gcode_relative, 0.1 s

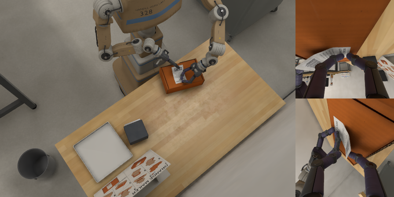R 369 15 120, 65 53 -54, -68 10 -73, 16, tips 0 -17 146, 0 16 147. L 455 11 91, -9 -67 -73, 98 -18 5, 4, tips 0 12 145, 0 -9 145. Base. Camera 934 -560 1613, -29 19 -94, 49 87 3

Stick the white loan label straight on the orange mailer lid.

T1 G91 G1 X0.0 Y0.0 Z0.0 A0.0 B0.0 C0.0 S16.0
T2 G91 G1 X0.1 Y-0.1 Z4.9 A0.0 B0.0 C0.0 S23.9
T2 M100 (index) 0.0 -0.4 1.0
